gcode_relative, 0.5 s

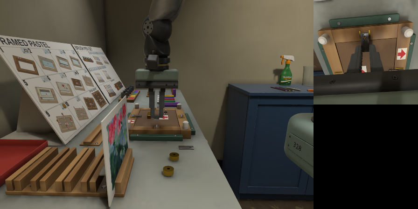R 404 -222 63, 0 0 -100, 100 0 0, 13. Base. Camera 392 326 219, 2 -97 -23, -100 -2 0

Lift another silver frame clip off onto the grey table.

G91 G1 X-6.1 Y72.9 Z-6.9 A0.0 B0.0 C0.0 S0.0
